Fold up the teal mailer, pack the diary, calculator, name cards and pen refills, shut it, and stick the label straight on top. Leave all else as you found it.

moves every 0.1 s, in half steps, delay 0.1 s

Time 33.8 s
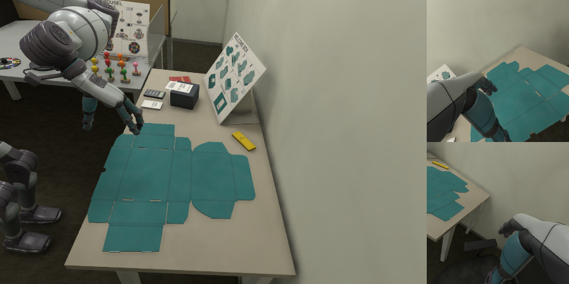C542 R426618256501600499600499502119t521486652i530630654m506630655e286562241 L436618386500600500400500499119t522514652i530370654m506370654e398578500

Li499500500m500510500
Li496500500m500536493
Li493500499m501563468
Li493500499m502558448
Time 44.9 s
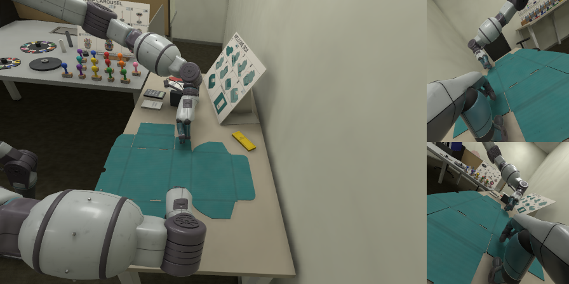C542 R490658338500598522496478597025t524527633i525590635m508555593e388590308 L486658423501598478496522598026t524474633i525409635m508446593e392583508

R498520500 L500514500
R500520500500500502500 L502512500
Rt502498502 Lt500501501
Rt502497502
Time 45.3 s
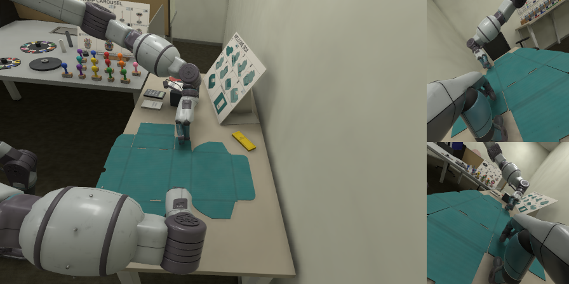C542 R490658337500598520496480598025t523528632i525590635m508555593e389590308 L485659423501598479496521598025t524473632i525409635m508446593e392583507

hold
R498518502t502496503 L502508498
R498514508 L502506492t500502501
R499510514t502496503 L503506484
R499508518 L503506480t500502501
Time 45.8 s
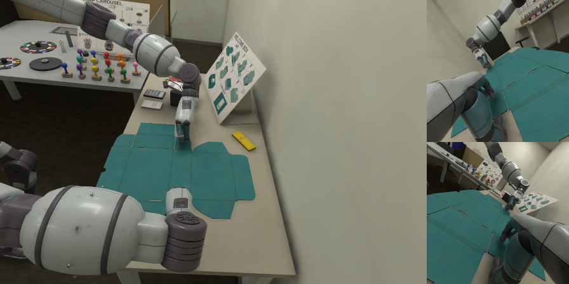C542 R490658338500598520496480598026t524526632i525590635m508555593e388590308 L485659423501598480496520598026t524474633i525409635m508446593e392583507

R499506520 L501506480
L499506486
L500506488t500499501
Rt501502500 Lt500498501
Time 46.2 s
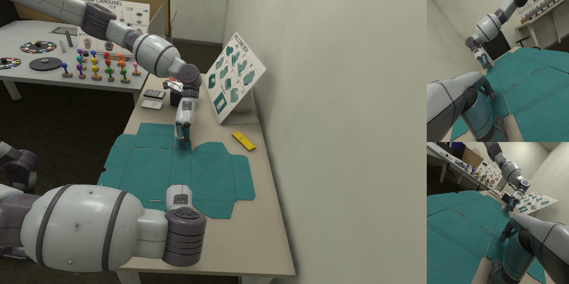C542 R490657340499598520496480598030t524523635i525590635m508555593e388591308 L486659420501598480496520598029t524477634i525409635m508446593e393583506

Rt501503500 Lt500497501
R498510510 Lt500497500
R498502510t501504499 L500500490t500496500
R500494510t501505499 L500492490t500495499
R500484512t501506498 L500482490
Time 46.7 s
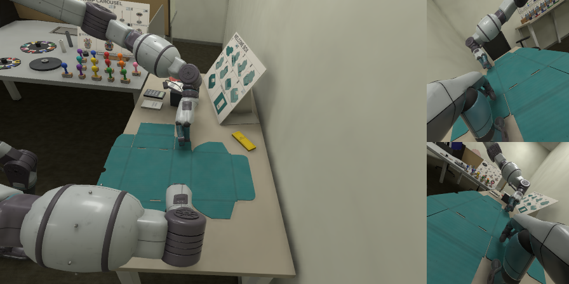C542 R489657340499598520496480598030t524522635i525590635m508555593e387591308 L486658420501598480496520598029t524477635i525409635m508446593e393583506

R501476514 L500474488t500494498
R499470518t499507497e496494488 L497468482t499493497
R499472522t499508497 L497468476t499492497
R499470528t499509496 L499470468e510482496
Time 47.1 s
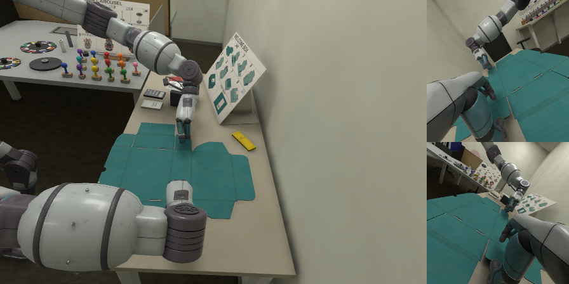C542 R490652341499598521497479598030t525522635i525590635m508555593e387590306 L486654420501598480496520598029t524477635i525409635m508446593e393581508

R499472536 L499472462t500492497
R500476546t499508497 L498474452t500491497
R500484552t499503500i500499499 L500482446t500498500i500501500
R500494556t500501501 L502492442t501499502i500502500m500500499
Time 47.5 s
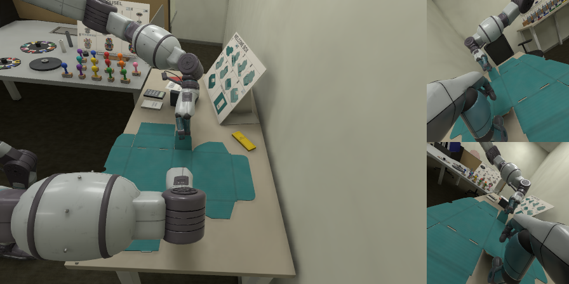C542 R489644346500598521496479598025t524528630i525590635m508555593e386590304 L486646415502598480496520598025t523473631i525409635m508446593e395577508

R500504558t500499504i500498500 L502502440t501499502i500504499m500500496
R500518556506500502500t500501504i500496501 L502518442496500502500t501498502i501504499
R500528554508500502500t500498504i500498500 L502530446492500502500t501498502i501505499m500500496e505520462
R500536548514500501500t501501503i501493498m500500497 L502536454486500501500t501499503i500504500m500500496e497532468
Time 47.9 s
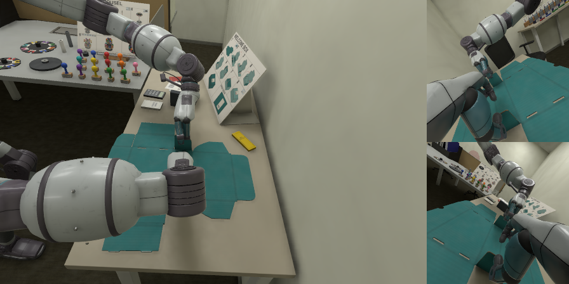C542 R489641357500598522496478598018t524533629i525588635m508555593e386592306 L486642403501598479496521598018t523468629i525413634m509446590e398577501

R502528542522500501500t501506499i501492497m500499496 L502526458478500499500i500504500m500500496e489542472
R499520534530500501500t501504499i501496499m500500496 L501520468470500499500i500501501m500500498e479554473
R497526524536500501500t500502500m500500496 L497526476464500499500t500498500i500502500e475562471
R499532516536500501500t500501501i500500501 L497534484464500499500t500497500i500502500m500500501e473564469
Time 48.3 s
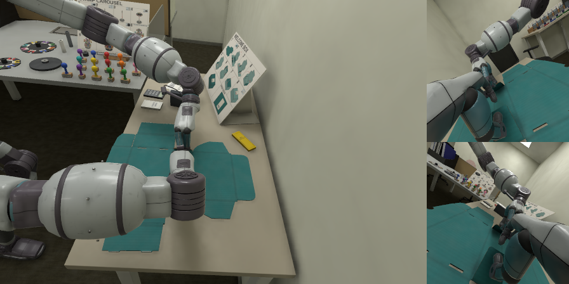C542 R489647366498594535497465594012t525535632i526581633m508554589e386596312 L487648394501594466496534594015t524467632i526418634m509446585e397585495

R500530510532500501500i500499500 L500532490468500499500t500497500i500503500e475556469
R500520508520500499500t500503500i500497500 L500522492480500499500t500497500i500504500e483536477
R500508502t500504499i500496500 Lt500496499i500504499e492514490
Rt500504499i500496500m500500499 Lt500495499i501504499m500500499
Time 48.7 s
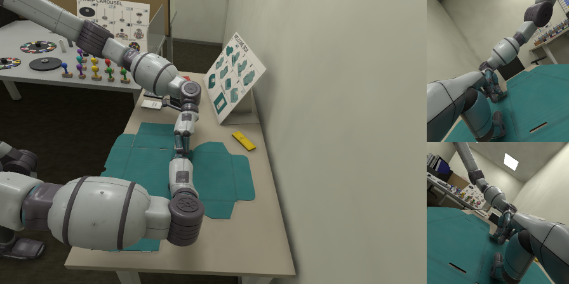C542 R488652369498584554497446584010t525536632i526580634m508554586e387599319 L487653391502585447496553585010t525464632i526421634m509446586e392595489

Rt500504499i501496499 Lt500495499i500504499
Rt500504499i501496499m500500498 L500506500498500500500t500496499i500504499m500500498
Rt499497502i499503502m500500507 Lt499503502i499497502m500500507
R500504500i499504502 Lt499505503
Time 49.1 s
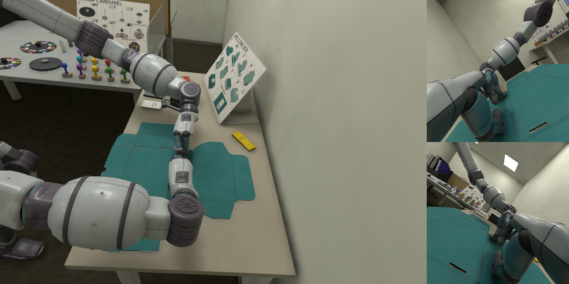C542 R488652369498584554497446584003t525541631i527575633m508554585e387598319 L487653391502584446497554584002t525458631i527426633m509446585e392595489

Rt499494503 L500500500t499506503m500500503
Lt500504502m500500502
Rt500497501
hold
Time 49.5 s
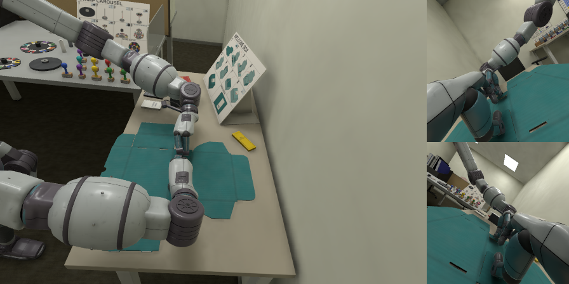C542 R488652369498584554497446584009t524537634i526579635m508554592e388599319 L487653391502584446497554584009t524463634i526422635m509446591e392596488

hold
Lt500501500
R500496498498500500500t501497500i500502500 L500496502504500500500t500502499i500498500
R502474492484500501500t500496500i499503500 L500474506516498501500t500504500i499497500
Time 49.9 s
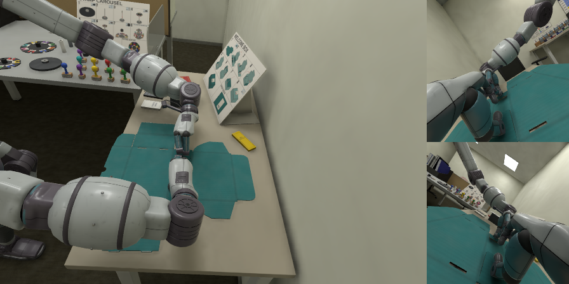C542 R488652369498584554497446584010t524536634i526579635m508554592e387599319 L487653391502584446497554584010t524464634i526421635m509446593e392596488

R499448482470500499500t500497500i499502500 L501450514528498501500t501503500i500498500
R497432468464500499500t500495500i499504500 L497434528532500501500t500505500i499496500e526424557
R488438456464502499500t500499500i500502500 L491440538532502501500t500501500i500498500e524420555
R474450461468512503500t500496500i499505500 L489448536530502503500t500503500i500495500
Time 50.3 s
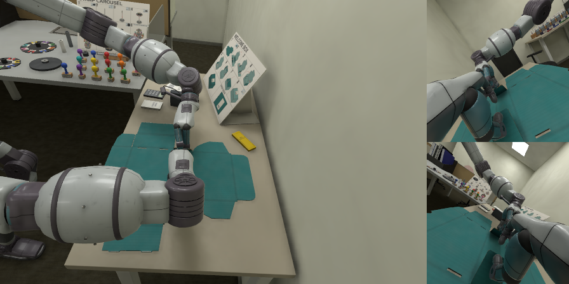C542 R488642363499593536497464593017t524531634i526583635m508554593e385597311 L487644396502593463496537593016t524468634i526417635m509446593e395586496

R457466474472526505500t500499500i500502500e439502412 L487460523528500503500t500501500i500498500
R438482490478542507500t500496500i499505500 L482476495522500505500t500504500i499495500
R420492503482552507500t500499500i500501500 L477488469516502507500t500501500i500499500
R410498511486556507500t500496500i499504500 L474496453512502510500t500504500i499496500
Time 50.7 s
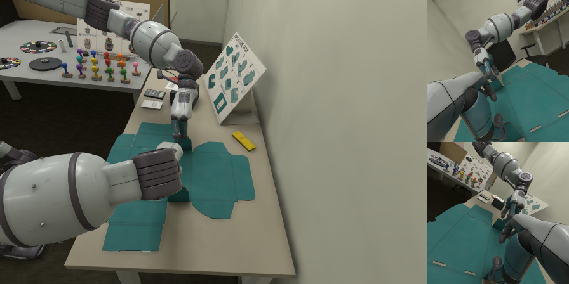C542 R479636358501599516518484597022t524529634i525588635m508554593e374596294 L483637399499598480495520598021t524471634i525413635m509446593e398573503

R410498511486558507500t500499500i500501500 L476496451512502510500t500501500i500499500
R413498515484560507500t500496500i499504500 L478496453512502510500t500504500i499496500
R415502519486560505500t500499500i500501500 L476498453512502510500t500501500i500499500e519478461
R417510521494560498500t500496501i499504501 L474500453512500510500t500504500i500496500e519478461
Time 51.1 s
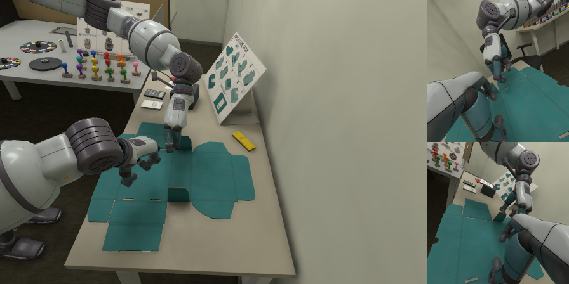C542 R461636360501600503557497582026t524526634i525591635m508554593e355598277 L478637389492599488495511599025t524474634i525410636m509446593e402570496

R421518523502560492500t500499500i500501500 L476498453512500510500t500501500i500499500e516480459
R423522529508560488500t500499499 L476502453512500510500t500504502i499497502e514486455
R427526533507560484500t500501499i500499499e407568516 L478508459512502506500t500502501e512488459
R429528535507560482500t500501500e403586540 L483528471508500488500t499503502i499498502e504496490
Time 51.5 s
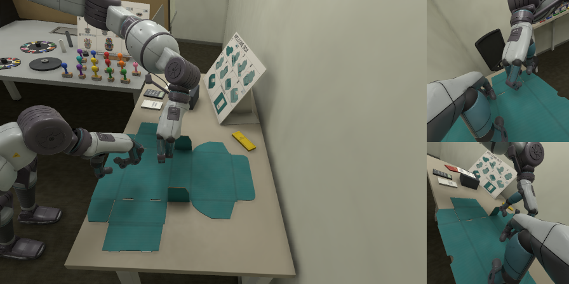C542 R445639365508600503586491551029t524524633i524592636m508554593e339603271 L473637380485599497495502600030t524477635i524407637m509446593e406566488

R429532533507560482500t500503500i500497499m500500498 L489548484505500466500t500501502
R431544523505556486500t500501500i500499500m500500501 L490566494502500450500
R438556512502548492500i500499500m500500501 L492570498500500446500
R462544503498530496500 L494548500499502462500
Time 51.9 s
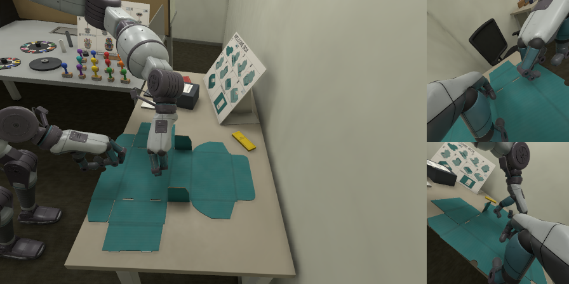C542 R431646370521598504597479513026t524526633i525590635m508554592e319621280 L472647377509600502495499600032t524478637i524405638m509446593e405566489

L498520500
hold
R502506498
R500504500500500502500
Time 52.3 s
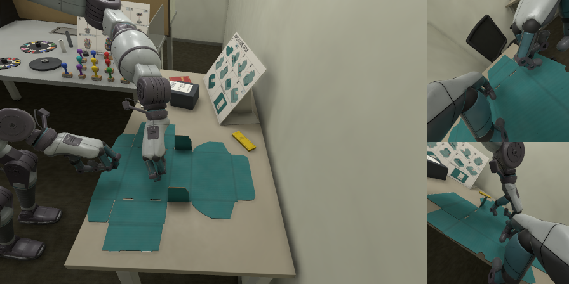C542 R428650370522598501597478504026t524526633i525590635m508554593e312627286 L472652377521598501496500600032t524478637i524405638m509446593e404568493

hold
R500500500
L500500500
hold
hold
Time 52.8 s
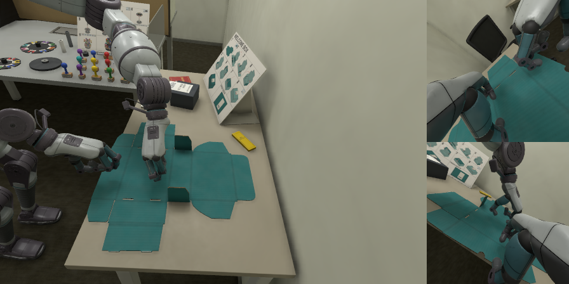C542 R428650370521598501598479504026t524526633i525590635m508554593e312627286 L472651377521598501496500600032t524478637i524405638m509446593e404568494

R502514502 L500506502501500514500
R506526504500502500500 L502514504501500528500e505512470
R506532504 L502520502499500536500e504520458
R506526504 L502520500499500536500e502524450
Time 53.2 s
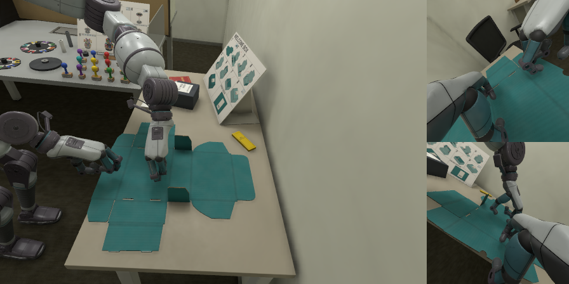C542 R429654370521598501598479503026t524526633i525590635m508554593e311628287 L471653378509600501496499600032t524478637i524405638m509446593e404569491

R502518502 L502518502499500536500e500524444
R498514500 L502518500499500534500e502522440
R498512500 L500520500499500522500
R500510500 L500520500
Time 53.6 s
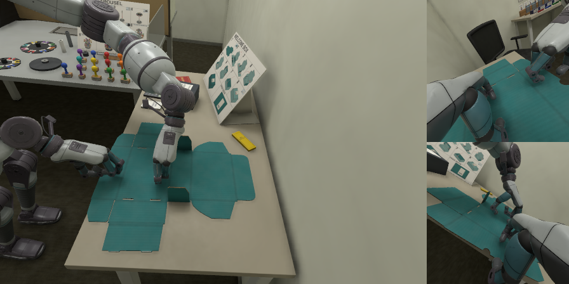C542 R429657371521598501598479503026t524526633i525590635m508554593e310629288 L471657378484599499496500600032t524478637i524405638m509446593e405574480

R502508500 L502516502
R500508500 L500514500t499500500
L498514500
R500504500
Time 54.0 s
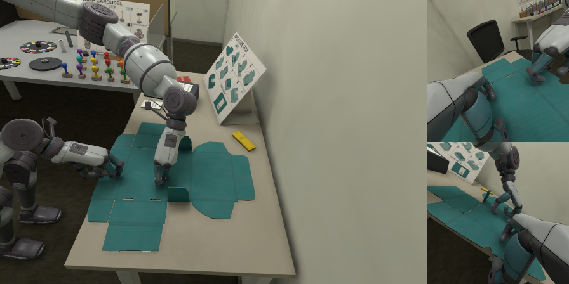C542 R429659371521598501598479503026t524526633i525590635m508554593e310629289 L471659378483599499496500600032t524478636i524405638m509446593e404576477

Lt499501501
Li500500501
L500514500
hold
R504500498 Lt498501502
R504498498
hold
